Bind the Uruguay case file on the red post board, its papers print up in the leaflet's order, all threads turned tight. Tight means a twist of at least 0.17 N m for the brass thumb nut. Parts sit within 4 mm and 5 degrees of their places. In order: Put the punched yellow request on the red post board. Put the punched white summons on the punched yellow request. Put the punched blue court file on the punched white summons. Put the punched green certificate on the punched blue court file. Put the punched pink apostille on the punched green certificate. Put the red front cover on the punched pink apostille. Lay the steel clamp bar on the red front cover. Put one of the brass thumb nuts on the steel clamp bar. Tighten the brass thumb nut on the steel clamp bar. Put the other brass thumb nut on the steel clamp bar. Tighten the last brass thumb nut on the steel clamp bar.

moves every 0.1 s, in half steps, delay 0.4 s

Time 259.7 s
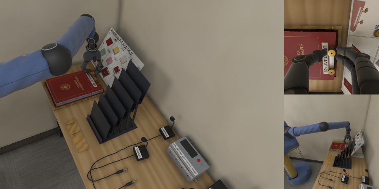C547 R457737508500600500588500548028t500474676i515524678m485524678e438629401

R498492496500398500500e488486513
R498494499502398501500
R500498497502400501500
R500496497500400500500
R500496497500400500500
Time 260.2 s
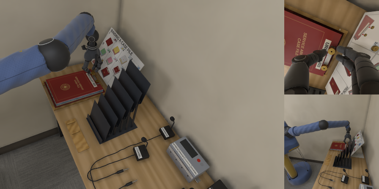C547 R458733507500600500549500587028t500474676i515524678m485525678e436623401

R498494499500400500500
R500496497503400500500e487486515
R500496497502396501500
R498496499502394501500
R496496499501396498500
